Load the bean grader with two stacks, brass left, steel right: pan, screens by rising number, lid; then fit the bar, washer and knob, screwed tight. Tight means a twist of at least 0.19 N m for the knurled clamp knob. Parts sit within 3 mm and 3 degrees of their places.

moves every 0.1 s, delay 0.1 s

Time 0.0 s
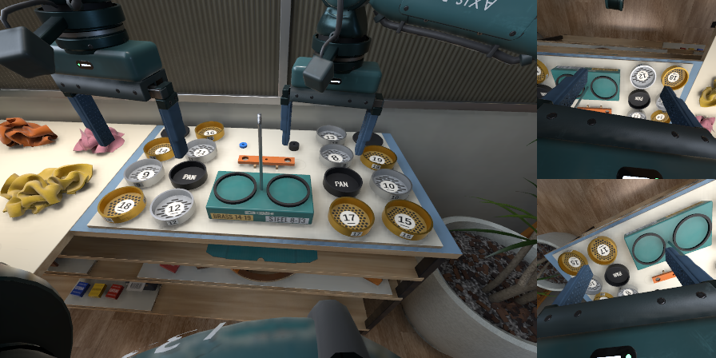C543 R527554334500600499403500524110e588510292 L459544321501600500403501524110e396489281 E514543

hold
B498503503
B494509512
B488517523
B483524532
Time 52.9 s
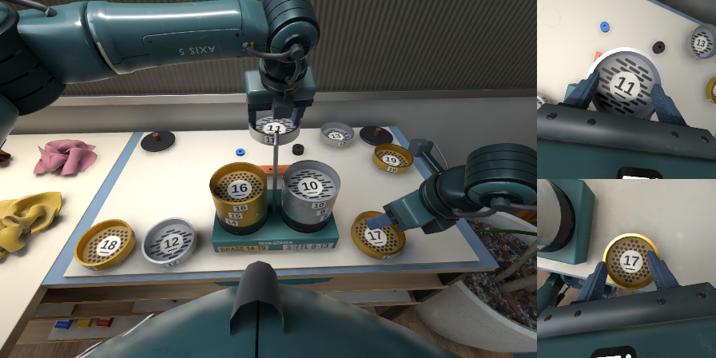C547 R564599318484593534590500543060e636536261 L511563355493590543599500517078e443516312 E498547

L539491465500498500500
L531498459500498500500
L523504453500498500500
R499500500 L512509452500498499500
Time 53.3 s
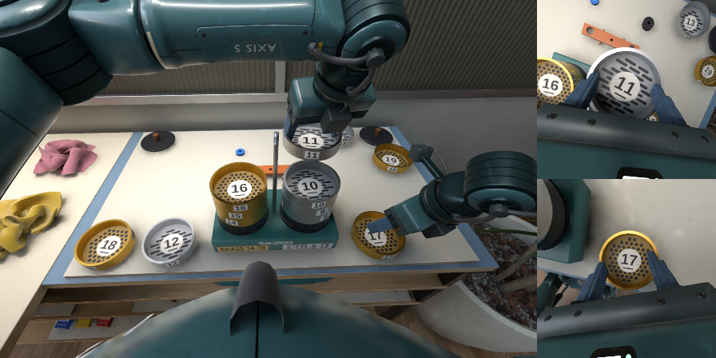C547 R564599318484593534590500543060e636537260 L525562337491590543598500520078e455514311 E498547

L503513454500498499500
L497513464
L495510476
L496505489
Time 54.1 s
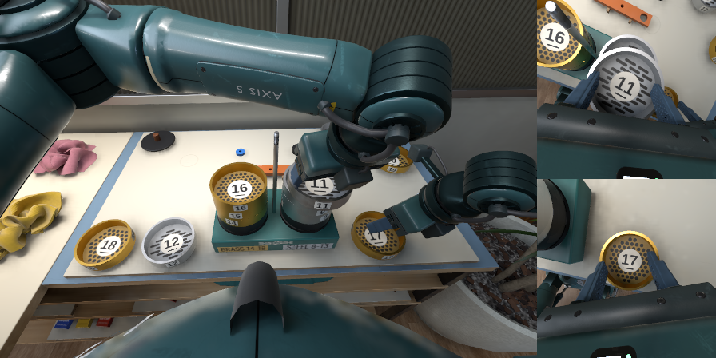C547 R564599318484593534590500543060e636537260 L525568321491590543597499523078e457515311 E498547

hold
R501507501500499500500 L497500509
R501515501 L495502519
R500520501 L495506520
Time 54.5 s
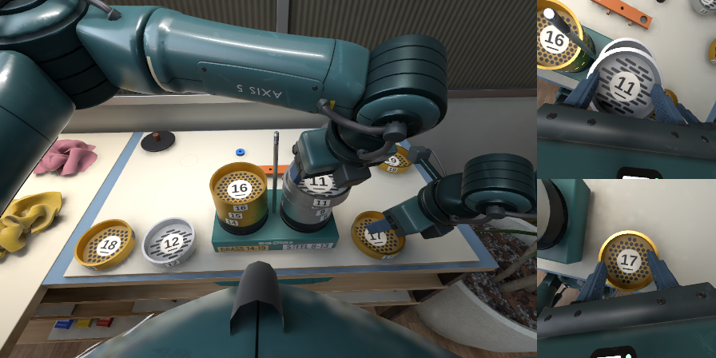C547 R564602318483593533590500544060e636537261 L524568325490590543597500523078e455515312 E498547

R500520501 L497508515
R501516500 L498508508
R501512499500500500521 L500508503
R500507500 L500505500
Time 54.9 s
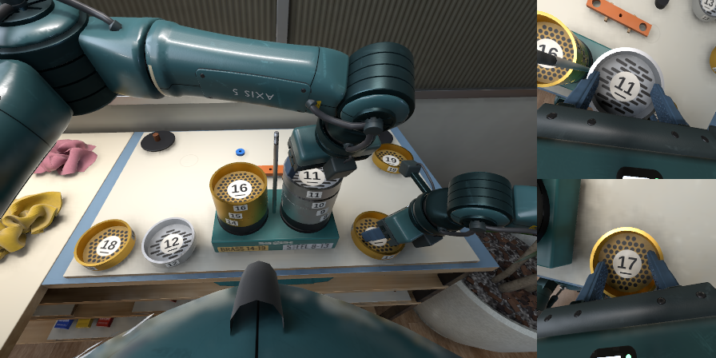C547 R564610318483593533590500544062e635539262 L523572329490590543597500523078e454518312 E498547

L500503500
hold
R500500500
L500500500500500500490
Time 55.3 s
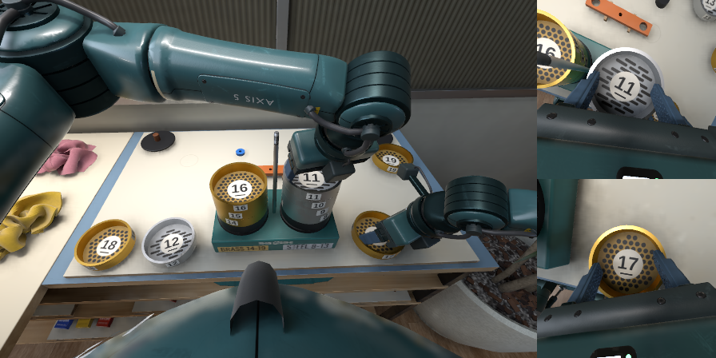C547 R564610318483593533590500544077e635539262 L523573329490590543597500523078e454518312 E498547

L500500500500500500490
L500500500500500500488
hold
hold
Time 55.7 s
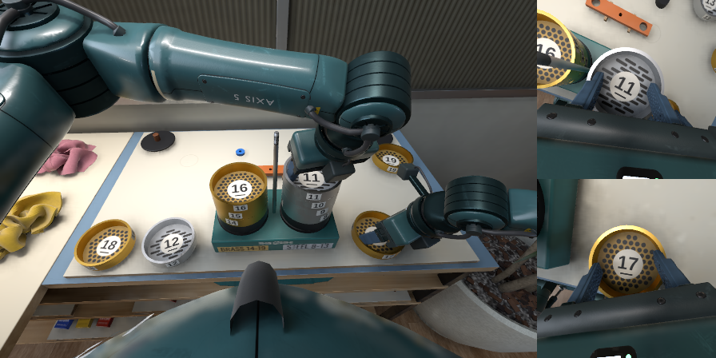C547 R564610318483593533590500544077e635539262 L523573329490590543597500523060e454518312 E498547

hold
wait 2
R500492500 L500492500
R500481500500501499500 L499484499
R500467501500503499500 L495480495
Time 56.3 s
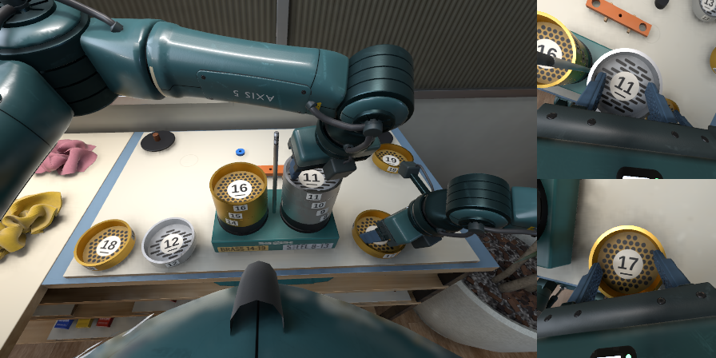C547 R564607318484593533590500544077e635539262 L523569329490590543597500523060e454516312 E498547

R499457503500505500500e501488499 L490481490500499500500e492486497
R498451504500506500500e499487502 L478486482500497500500
R496449504500507500500e497486508 L465491476500495501500e474482495
R491448503500507500500 L456497475499495501500e466480492
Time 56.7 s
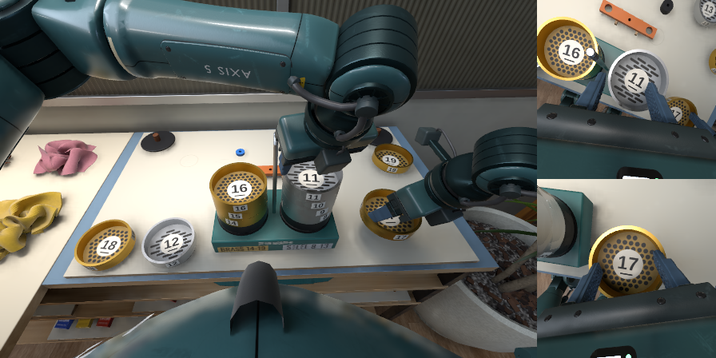C547 R563586320487593535594500535077e635533263 L514563322488590543596500527060e446510310 E498547

R487448501500508500500 L452501477499494500500e462487492
R480453497500508500500 L450504483500494500500
R473458492500508500500 L448506490500494500500
R465466487500508499500 L447509497499494500500
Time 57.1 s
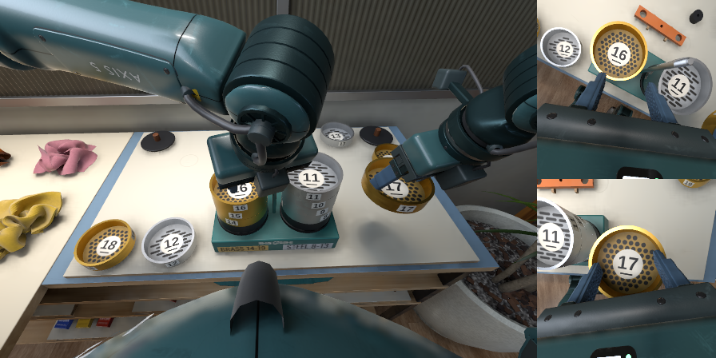C547 R555565318491593536597500524077e630525274 L493564314485590542594499535060e428507307 E498547

R459473483500509500500 L447511501499494501500
R454482482500509500500 L448512504499494501500
R452490482500508500500e450466542 L449513506500494500500
R450497485500508500500 L449515508500494500500
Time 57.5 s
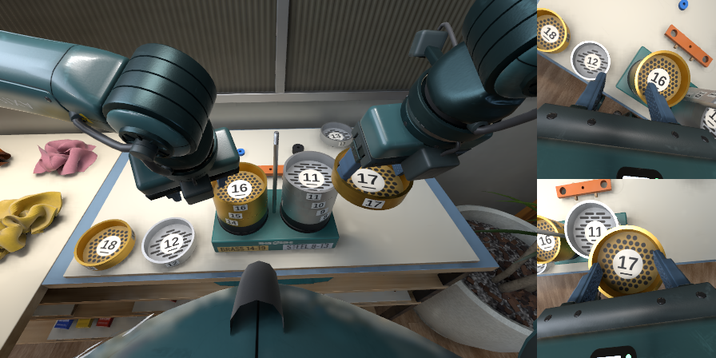C547 R535556311496593537599499511077e612511294 L470569316482590540590500543060e405513299 E498547

R449501488500509501500 L451516508500494501500
R448505492500508501500 L452519508500494501500e460516468
R448509498500508500500 L453521506500494500500
R449512504500508500500 L454524503500494500500
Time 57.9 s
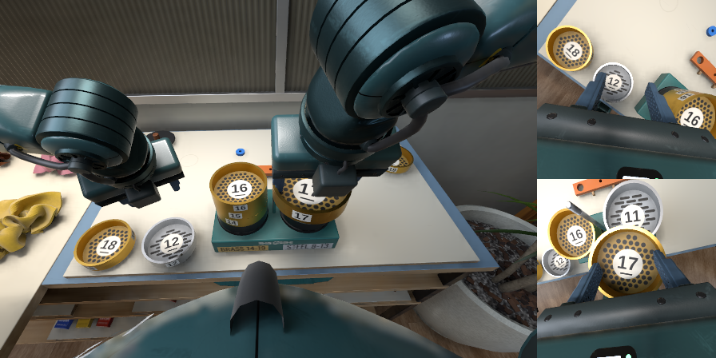C547 R513559308502593537600499498078e584502307 L448577319478590538586500551060e387521285 E498547

R451515509500507501500 L455526501500495500500
R456517516500507501500 L457528497500495500500
R462517522500506501500 L458529494500495500500
R473513521500505501500 L460528491500496500500
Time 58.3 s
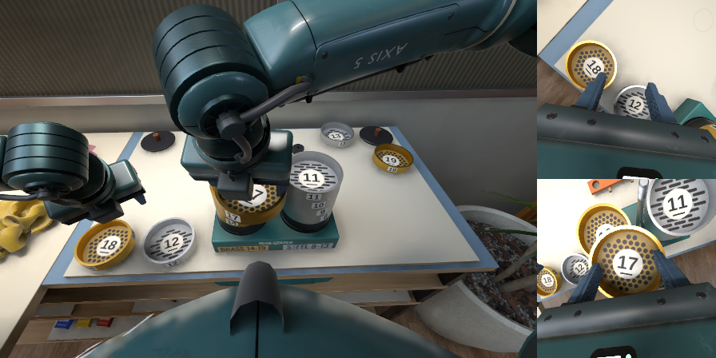C547 R493566314506593537599499487078e563505312 L429590318475590535582500557060e375531267 E498547

R485509517500503501500 L464525489500496500500
R494504510 L473519490
L481512493500498501500
L490505496
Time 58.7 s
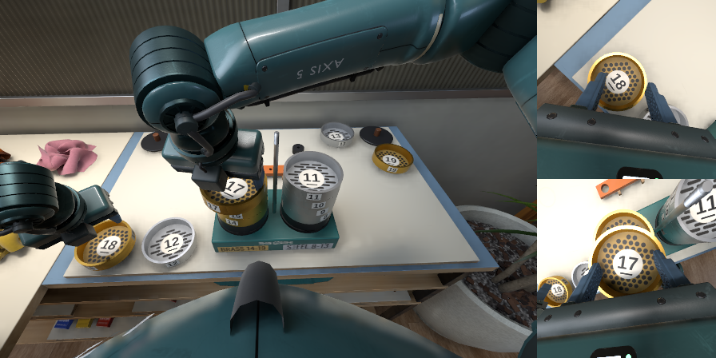C547 R489568319506593536599500484077e559507313 L416599314473590534580501561060e370535252 E498547

hold
L500500500
hold
R500500502 L500501500
R501500510 L501507500501500499500
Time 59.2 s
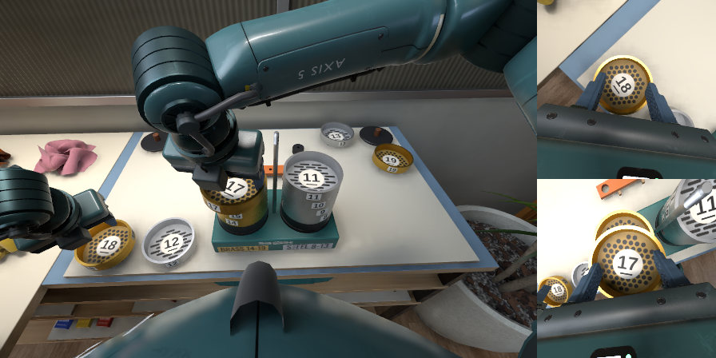C547 R489568319506593536599500485077e559507313 L415599313473590534579501561060e370535252 E498547

R502501519 L501515499
R502504520 L500519499
R501506516 L501519500
R500507509 L501516500
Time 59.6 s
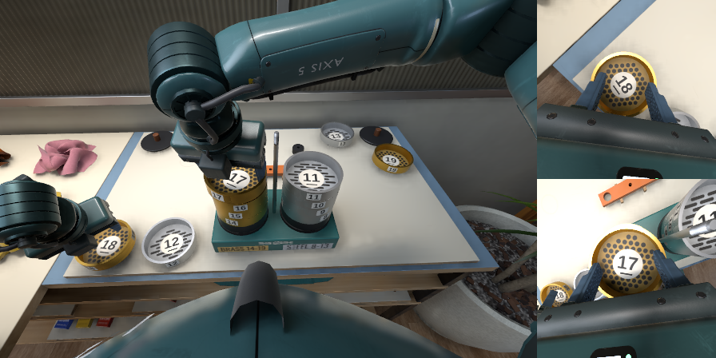C547 R490570326506593536599500485077e561509314 L415606313474590535579500561060e371537253 E498547

R500508503 L500512499500500500521
R500506500 L500507500
R500503499 L500503500
L500501500
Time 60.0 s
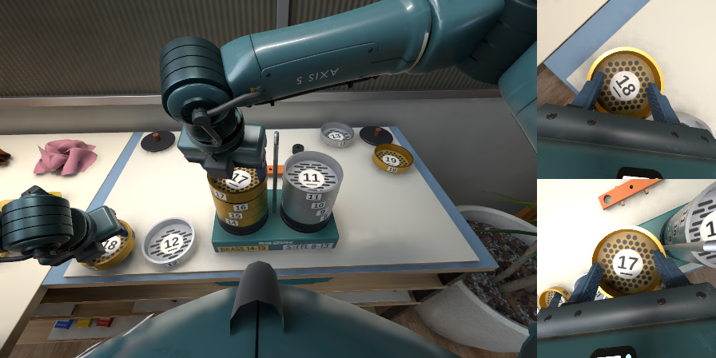C547 R490573327506593537599500485077e561510314 L415610313473590535579500561075e371538254 E498547

hold
R500500500500500500490
R500500500500500500490
R500500500500500500490
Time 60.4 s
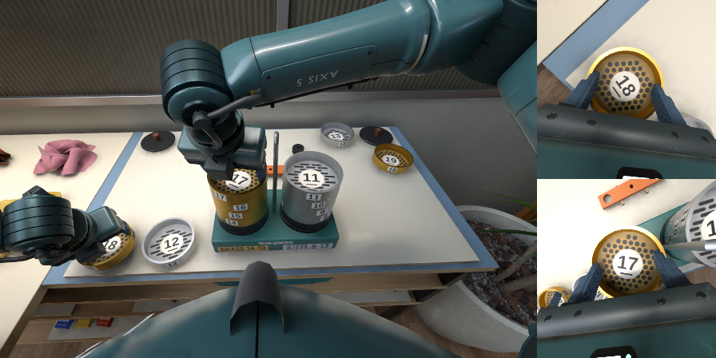C547 R490573327506593537599500485070e561511314 L415610313473590535579500561078e371538254 E498547

R500500500500500500493
hold
hold
hold
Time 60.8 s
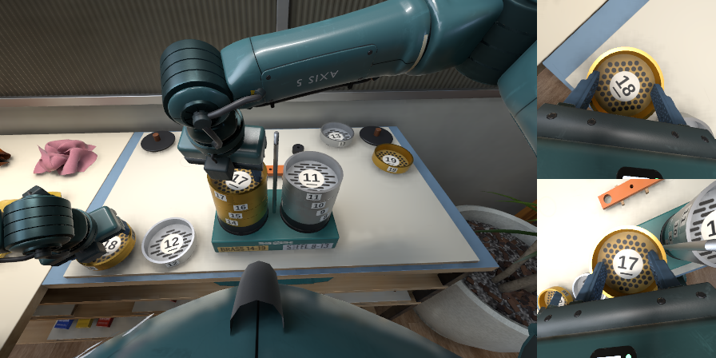C547 R490573327506593537599500485060e561510314 L415610313473590535579500561078e371538254 E498547

hold
R500491500e500492497 L500493500
R500482501 L502483501500501500500
R501475506 L508472505501504500500
R503473515 L516465508500508500500
